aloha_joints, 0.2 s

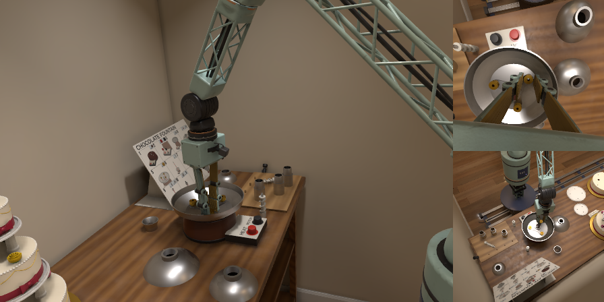R joints 15 40 109 0 31 3, 739 -192 123, 0 0 -100, 31 95 0, 32. Torso joints 103. Camera 286 708 665, 37 -87 -33, -93 -36 -7
[0.265, 0.698, 1.898, 0.003, 0.545, 0.051, 0.18, 0.103]

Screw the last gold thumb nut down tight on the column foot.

[0.266, 0.698, 1.897, 0.004, 0.546, -0.307, 0.18, 0.103]
